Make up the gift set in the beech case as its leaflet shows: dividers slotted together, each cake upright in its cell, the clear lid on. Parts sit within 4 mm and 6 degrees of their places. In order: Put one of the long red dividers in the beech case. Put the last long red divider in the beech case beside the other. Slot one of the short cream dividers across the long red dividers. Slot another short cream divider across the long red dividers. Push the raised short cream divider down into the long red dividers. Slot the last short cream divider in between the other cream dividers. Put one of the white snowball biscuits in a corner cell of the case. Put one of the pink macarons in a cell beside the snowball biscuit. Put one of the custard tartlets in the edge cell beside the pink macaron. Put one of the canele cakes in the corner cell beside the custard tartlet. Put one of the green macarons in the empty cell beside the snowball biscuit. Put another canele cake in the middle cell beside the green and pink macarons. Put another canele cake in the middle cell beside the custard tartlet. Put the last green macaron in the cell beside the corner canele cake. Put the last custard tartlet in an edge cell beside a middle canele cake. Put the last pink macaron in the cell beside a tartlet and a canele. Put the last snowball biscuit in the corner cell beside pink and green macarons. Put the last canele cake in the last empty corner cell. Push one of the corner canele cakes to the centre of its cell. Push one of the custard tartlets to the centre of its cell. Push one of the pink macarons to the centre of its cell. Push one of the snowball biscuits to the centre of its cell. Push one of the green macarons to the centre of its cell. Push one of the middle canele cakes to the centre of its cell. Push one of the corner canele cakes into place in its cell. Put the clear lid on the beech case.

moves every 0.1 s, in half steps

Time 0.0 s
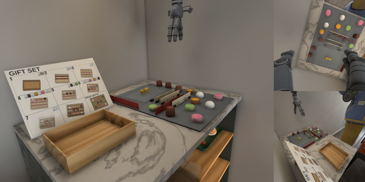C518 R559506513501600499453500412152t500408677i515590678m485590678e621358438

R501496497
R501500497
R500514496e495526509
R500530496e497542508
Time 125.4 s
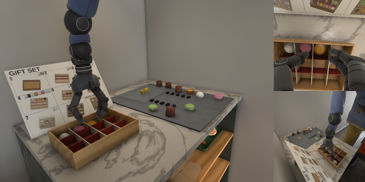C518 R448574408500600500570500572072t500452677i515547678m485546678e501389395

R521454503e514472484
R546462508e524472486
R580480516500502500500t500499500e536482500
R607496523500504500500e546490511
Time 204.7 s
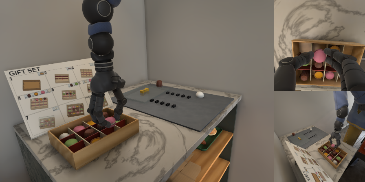C518 R472570388501600500431500428031t500472676i515523678m485529679e531392406

hold
hold
hold
hold
R504498498
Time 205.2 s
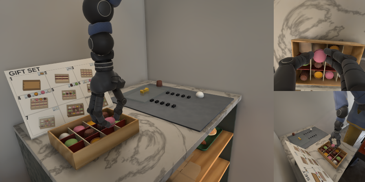C518 R472569388500600500431500428031t500472676i515523678m485529679e531392406

R506498499
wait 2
R502496499
hold
R504504498
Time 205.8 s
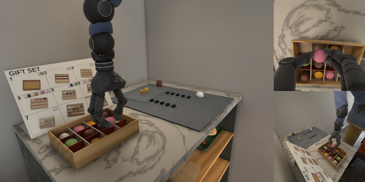C518 R472569388500600500431500428031t500472676i515523678m485529679e532392406

R504518498
R504526498
R504528498500502500500
R502520499
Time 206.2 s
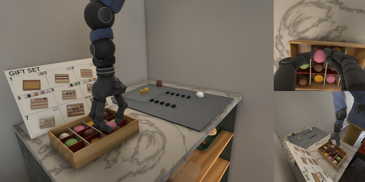C518 R473575388500600500430500428031t500472676i515523678m485529679e529396409

R501508497
hold
Rt500519494i500494498m500478492
R504496498
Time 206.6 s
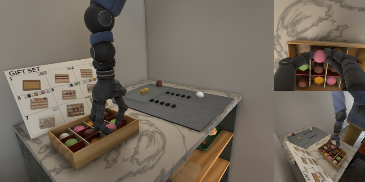C518 R473576388500600500430500428031t500472676i515523678m485529679e529398410

hold
Rt500514496i500495499m500483495
Rt500505499i500498500m500494499
Rt500499500i500501500m500501500
R501494497t500498500i500502500m500502500
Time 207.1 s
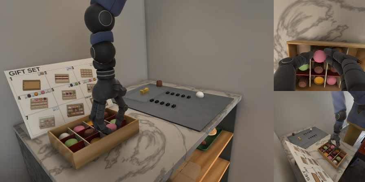C518 R473576388500600500430500428034t500470677i515524678m485531679e529397410

Rt500497500i500504500m500503500
R504494498t500496500i500504500m500504500
R504492498t500488499i500516500m500511499
R502482499t500481500i500522500m500518499
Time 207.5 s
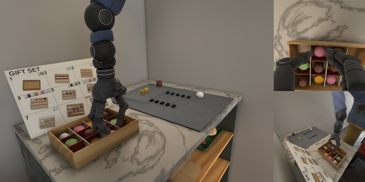C518 R473575388500600500430500428050t500462676i515533678m485538679e529397409

R503472501t500483500i500521500
R509458505
R522454514
R545468533m500501500
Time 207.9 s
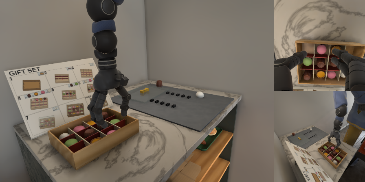C518 R476567390500600500430500428079t500449677i515550678m485550678e534390406

R568486556e543472483
R585498572
R592500577
R597498579502498499500
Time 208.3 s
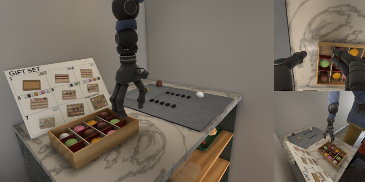C518 R493567405500600499430499428079t500448677i515550678m485551678e545384402

R598498581
R597498579
R597498579
R595498580e528498497
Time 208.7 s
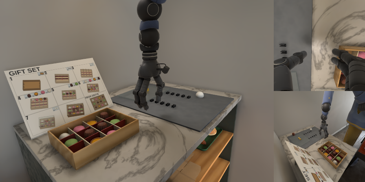C518 R514567422500600500431500428079t500448677i515550678m485551678e556381399

R595500580
R595498580
R595498578
R597498579
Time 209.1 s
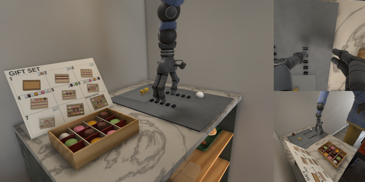C518 R534568440500600500431500428079t500448677i515550678m485551678e563380398

R597500579502498499500
R595500580
R592500577
R595498578
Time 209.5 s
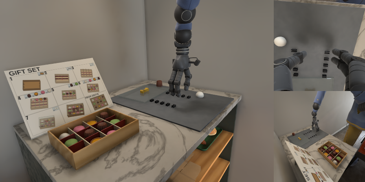C518 R554568457499600500432499427079t500448677i515550678m485551678e569383400

R595498578
R595498580
R592498577
R588498575
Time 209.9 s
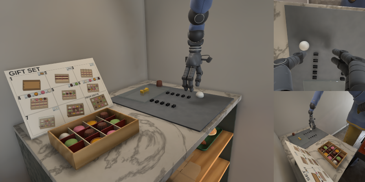C518 R575568474499600500431499427079t500448677i515550678m485551678e575389404

R580498567
R560498549
R537496529
R515496513
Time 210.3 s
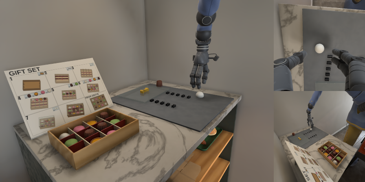C518 R587569484499600500431499427079t500448677i515550678m485551678e579395407

hold
hold
hold
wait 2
R498496496
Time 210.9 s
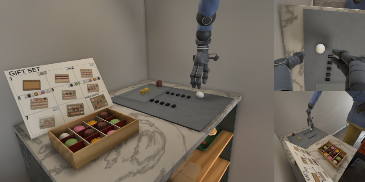C518 R586569484500600500431500427079t500448677i515550678m485551678e579395407

R496496496
hold
hold
hold
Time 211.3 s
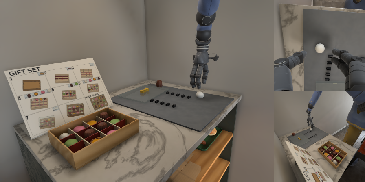C518 R586569484500600500431500427079t500448677i515550678m485551678e578395407

R498508496t500508500i500492500m500492500
R498520496t500512500i500488500m500488500
R498528496t500512500i500488500m500488500
R498532496499498498500t500501500i500499500m500499500
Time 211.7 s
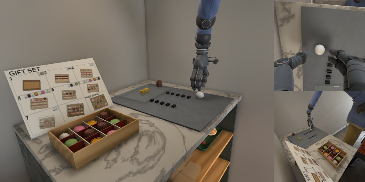C518 R586574483500600500432500427057t500459677i515539678m485540678e579398409

R498538496t500506499i500495500m500495500
R498542496500500500500t500504500
R498538496t500506499
R498530496t500512497i500490498m500490498
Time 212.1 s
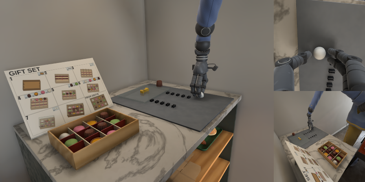C518 R586583483500600499432499427050t500464676i515536678m485537678e579404413

R501516497t500502500i500498500m500498500
Rt500498501
Ri500503501
hold
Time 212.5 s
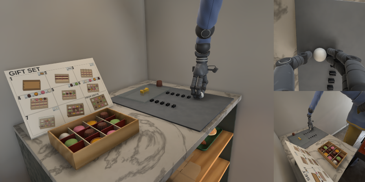C518 R586584483500600500432500427047t500464676i515534678m485534678e579406414

Rt500504500i500496500m500496500
Rt500512500i500488500m500488500
hold
Rt500504500i500498500m500497500
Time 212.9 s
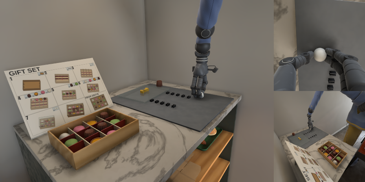C518 R586584483500600500432500427033t500471677i515527679m485527679e579406414

Rt500504498i500497499m500498499
Rt500512495i500491496m500492496
Rt500519493i500485495m500486495
hold
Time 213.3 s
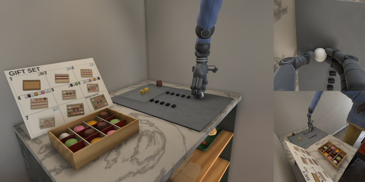C518 R586584483500600500432500427031t500473676i515527678m485527677e579406414

R498492496t500518494i500485496m500486496
R498476496
R498460496
R499450498
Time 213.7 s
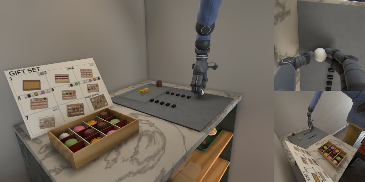C518 R586579483500600500432500427031t500473676i515526678m485526677e579403412

R499452498
R499468498
hold
hold
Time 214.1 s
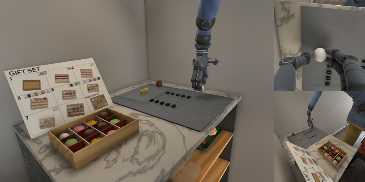C518 R586574483500600500432500427031t500473676i515526678m485526677e579399409

hold
R495482494
R486468485
R463460467
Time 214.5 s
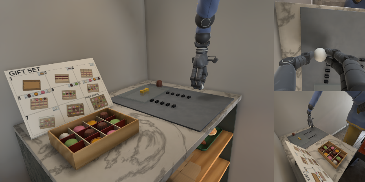C518 R584570482500600500432500427031t500473676i515526678m485526677e578396408

R438462446
R416472430
R406484424
R402494419
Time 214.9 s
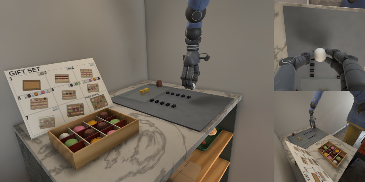C518 R566566467500600500432501427030t500473676i515526678m485526677e573386402

R405498420
R404498418498502501500
R405496420
R404496418
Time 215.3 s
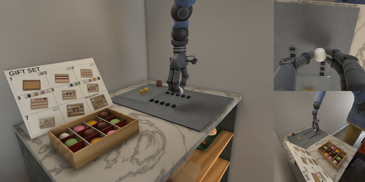C518 R546566450501600500431500427030t500473676i515526678m485526677e567381399

R404498418e462496501
R404498418
R404498418
R406498419
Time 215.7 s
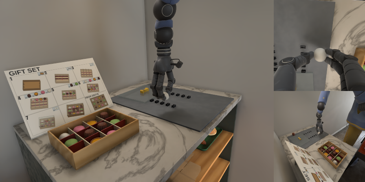C518 R525566433501600500431501427030t500473676i515526678m485526677e560379397

R406498417
R406498419498502501500
R405498420
R405498420
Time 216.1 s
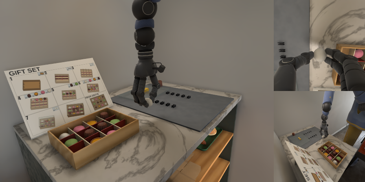C518 R505566417501600500430500428030t500473676i515526678m485526677e553380398

R406500419
R413506423
R421512430e445534525
R441514449
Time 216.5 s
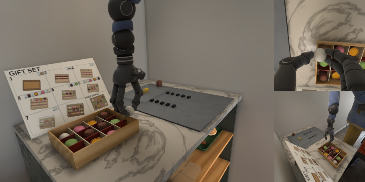C518 R487568402501600500430500428030t500473676i515526678m485526677e542384402

R466512468
R488506484
hold
hold
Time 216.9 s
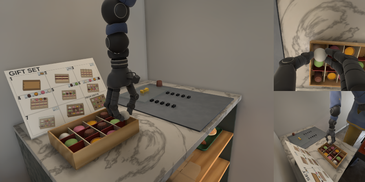C518 R484570399501600500430500428030t500473676i515526678m485526677e539387404

R502496499501500502500
hold
hold
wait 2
R504498498
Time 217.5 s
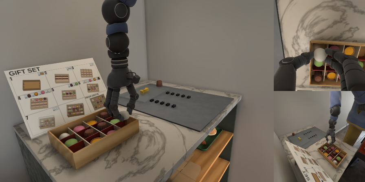C518 R484570399500600500430500428030t500473676i515526678m485526677e539387404

R506498499
hold
R504496498
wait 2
R504506498
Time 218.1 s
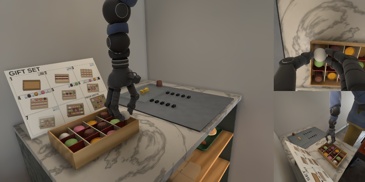C518 R484570399500600500430500428030t500473676i515526678m485526677e539387404

R503514496
R503512496i500485495
hold
hold
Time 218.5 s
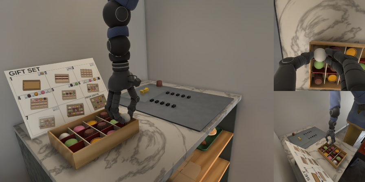C518 R484572399500600500430500428030t500473676i515526678m485526677e538389405

R502496499
Rt500513495i500488496m500490497
R502496499t500505499i500496499m500497499
Rt500499500i500501500m500501500
